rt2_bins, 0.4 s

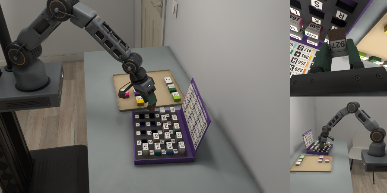R 583 -223 106, 38 -16 -91, -37 88 -30, 33. Base. Camera 383 -1138 804, 15 79 -59, 98 -18 2

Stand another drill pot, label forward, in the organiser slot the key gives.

0 113 92 137 163 96 89 175 128 128 128
